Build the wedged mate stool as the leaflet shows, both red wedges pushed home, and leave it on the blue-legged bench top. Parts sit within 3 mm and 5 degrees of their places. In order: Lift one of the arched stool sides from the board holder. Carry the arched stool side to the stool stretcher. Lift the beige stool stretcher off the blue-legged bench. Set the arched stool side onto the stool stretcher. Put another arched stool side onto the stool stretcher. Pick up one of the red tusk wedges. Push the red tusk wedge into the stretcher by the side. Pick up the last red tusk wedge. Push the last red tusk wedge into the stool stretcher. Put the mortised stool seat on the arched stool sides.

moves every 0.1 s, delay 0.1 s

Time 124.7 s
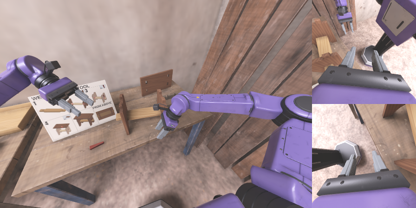C541 R500622326459590488489508599048e599552306 L434568323576559472465500406050e382555257 E484541

R464532455505506480500
R465532455505506479500e415467520
R466530456505506479500e406471513
R468529458505506479500e405480505
R473524464505505482500
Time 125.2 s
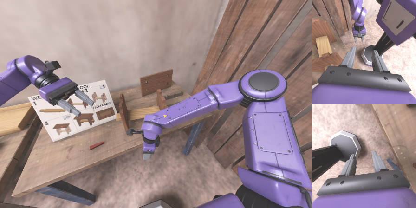C541 R485636307488599497499503600048e564539314 L435568323576559472465500406050e382555257 E484541

R479519471504504485500
R488511483
hold
R500501498
R501500500500500500500
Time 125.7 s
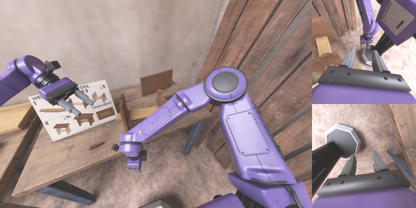C541 R479641300502600501503499600048e546538313 L435568323576559472465500406050e382555257 E484541

hold
hold
hold
hold
B503500503
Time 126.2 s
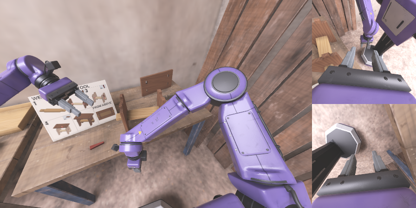C541 R479641300502600501503499600048e546538313 L435568323576559472465500406050e382555257 E484541

B511500513
B523501527
B535501542
R497501502 L496502503 B546502554
B555503564
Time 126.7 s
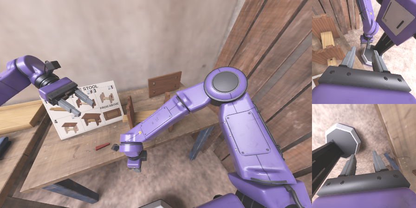C541 R479641300502600501503499600048e546538313 L434568323576559472465500406050e381555257 E484541

B562504574
L498500500 B566505578
B567505580
B566505578
L499500499 B563504573
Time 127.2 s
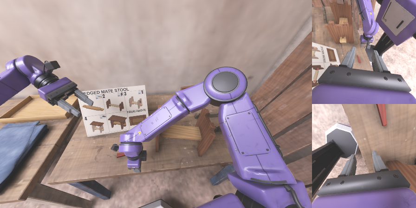C541 R479641299502600501503499600048e546538312 L434568322576559472465500406050e382555256 E484541

R500500499 B557504567
B549503558
B539502546
R501499498 B528501531
L503499498 B515501517
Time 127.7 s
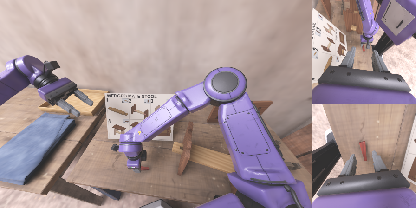C541 R479641299502600501503499600048e546538312 L434568322576558472465500406050e382555256 E484541

L504498498
L504498498
R502499499
hold
hold
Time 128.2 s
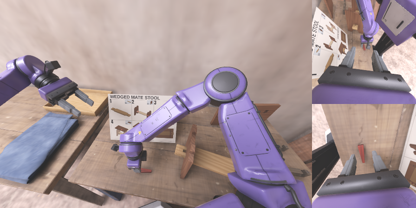C541 R479641300502600501503499600048e546539313 L434568323576559472465500406050e382555257 E484541

hold
hold
hold
E490508
E467525
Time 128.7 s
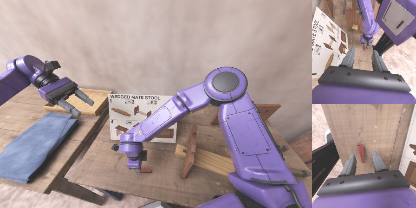C541 R479641300502600501503499600048e546538313 L434568322576559472466500406050e382555257 E484541

E442544
E429555
E438547
hold
hold
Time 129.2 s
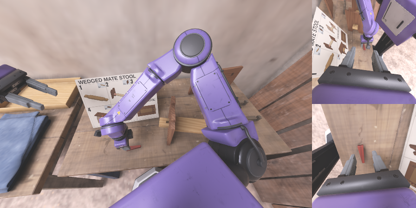C553 R462637294502600502476499597048e522535325 L412564304581559493492500400050e379551227 E468553

hold
hold
hold
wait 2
R512506500499501501500
R524512500499503501500
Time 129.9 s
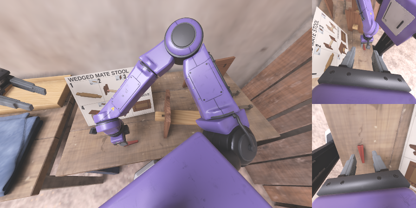C555 R459637293502600502472499596048e518534326 L409563301581559497496500400050e379551223 E466555

R532516499499504501500
R529514499499504501500
R519509499
R509505500
hold
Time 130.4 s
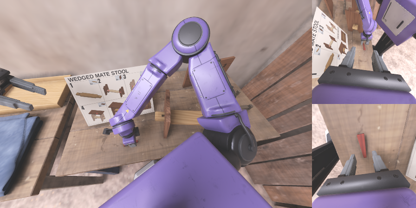C555 R470642293500600500477500597048e524535329 L409563301581559497496500400050e379551223 E466555

hold
hold
R500508500
R500517500
R500523501
R500522501
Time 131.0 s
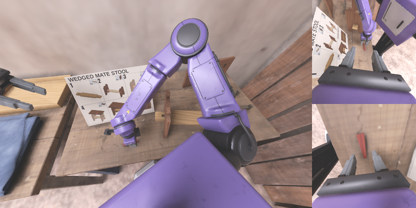C555 R470646293500600500477500597048e522537330 L409563301581559497496500400050e379551223 E466555

R500515500
hold
hold
R500500500500500501460
R500500500500500500460
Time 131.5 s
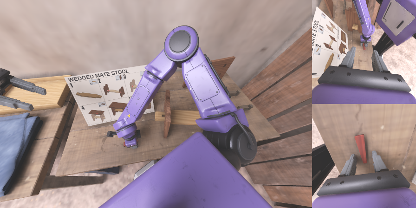C555 R470651293500600500477500597048e520539330 L409563301581559497496500400050e379551223 E466555

R500500500500500500462
hold
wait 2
R501483501499499501500 L515503503504503498500
R501467503498498502500 L532507506509507496497
R502453506494494506500 L549511509514510495500
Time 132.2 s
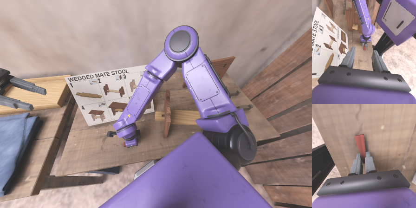C555 R470648293499600500476500597014e524537330 L412564302582558497494502400049e379552223 E466555

R505452510490491510500 L558512511517512494500
R505457512487488513500 L562512512518513493500
R506464514486487514500 L564512513518513492497
R505469514486487513500 L563513512518513492500
R505470513486487513500 L562513512518513492500
